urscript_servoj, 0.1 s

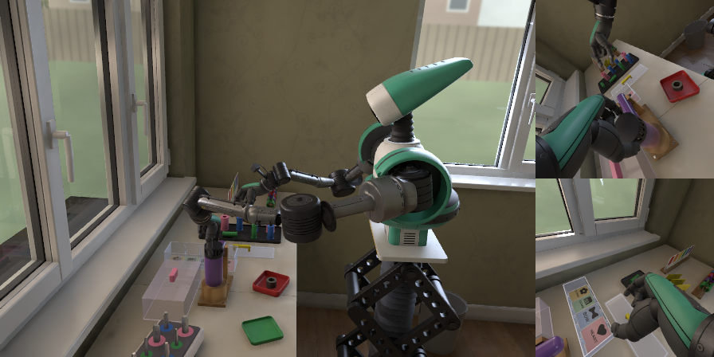R joints 30 39 -36 117 8 -86 102, 539 -183 953, 39 32 -86, 64 -77 1, 36, tips 15 11 124, 15 82 125, 6 43 74, -10 40 66, -21 39 59. L joints 82 29 -85 60 117 -69 -71, 569 95 939, 0 0 -100, 6 100 0, 33, tips 19 -14 124, 14 -79 125, 6 -45 63, -10 -43 56, -22 -42 51. Torso joints 303. Base. Camera 274 1236 1563, 11 -94 -32, -99 -13 4
servoj([0.5296, 0.6786, -0.6361, 2.0401, 0.1468, -1.5048, 1.7837]) # right
rq_move(158) # right
set_thumb([0.015, 0.011, 0.124]) # right
set_index([0.015, 0.082, 0.125]) # right
set_middle([0.006, 0.043, 0.074]) # right
set_ring([-0.010, 0.040, 0.066]) # right
set_little([-0.021, 0.039, 0.059]) # right
servoj([1.4346, 0.5139, -1.4848, 1.0470, 2.0340, -1.2068, -1.2433]) # left
rq_move(167) # left
set_thumb([0.019, -0.014, 0.124]) # left
set_index([0.014, -0.079, 0.125]) # left
set_middle([0.006, -0.045, 0.063]) # left
set_ring([-0.010, -0.043, 0.056]) # left
set_little([-0.022, -0.042, 0.051]) # left
set_torso([0.303])
set_base([0.000, 0.000, 0.0000])

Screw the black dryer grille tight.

servoj([0.5289, 0.6792, -0.6359, 2.0414, 0.1467, -1.5051, 1.7841]) # right
set_thumb([0.015, 0.012, 0.124]) # right
servoj([1.4342, 0.5112, -1.4833, 1.0428, 2.0367, -1.2156, -1.2561]) # left
rq_move(204) # left
set_thumb([0.017, -0.019, 0.124]) # left
set_index([0.015, -0.074, 0.125]) # left
set_middle([0.007, -0.045, 0.063]) # left
set_little([-0.021, -0.042, 0.051]) # left
set_base([0.000, 0.000, 0.0003])
